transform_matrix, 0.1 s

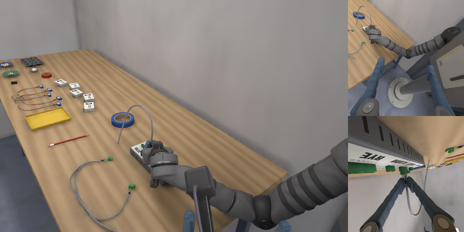R 661 -405 83, 45 -81 -37, 88 47 4, 5. L 357 78 350, -14 -83 -53, -97 2 23, 124. Camera 398 337 680, 20 -84 -51, -96 -27 6
right matrix: -0.143 0.880 0.453 0.661 0.348 0.473 -0.809 -0.405 -0.926 0.042 -0.374 0.083; gripper: 0.005
left matrix: 0.185 -0.972 -0.145 0.357 -0.553 0.019 -0.833 0.078 0.812 0.235 -0.534 0.350; gripper: 0.124

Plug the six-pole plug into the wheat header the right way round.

right matrix: -0.161 0.880 0.446 0.659 0.361 0.474 -0.803 -0.404 -0.919 0.032 -0.394 0.066; gripper: 0.000
left matrix: 0.186 -0.972 -0.145 0.358 -0.554 0.019 -0.833 0.077 0.812 0.235 -0.535 0.350
